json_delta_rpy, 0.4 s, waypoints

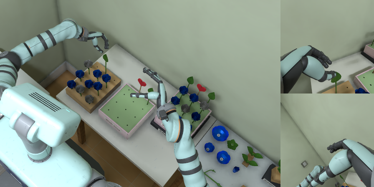R 370 -66 591, -24 96 -11, 96 26 12, 81, tips 13 -10 103, 18 89 104, 3 90 105. L 579 279 243, 0 -62 -78, -100 0 1, 19, tips 13 -23 104, 17 -55 105, 3 -55 106. Base. Camera -125 -348 1537, 43 23 -87, 63 -77 10

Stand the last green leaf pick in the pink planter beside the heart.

{"right": {"position": {"x": 0.1, "y": 0.2, "z": 0.0}}, "left": {"position": {"x": -0.6, "y": 24.5, "z": -12.1}, "rotation": {"roll": 0.4, "pitch": -0.3, "yaw": -0.2}, "thumb": {"thumb_x": 0.2, "thumb_y": 0.1, "thumb_z": 0.0}, "index": {"index_x": 0.0, "index_y": -0.1, "index_z": 0.0}, "middle": {"middle_x": 0.0, "middle_y": -0.2, "middle_z": 0.1}}, "base": {"forward": 0.0, "left": 0.2, "turn_left": 0.0}}
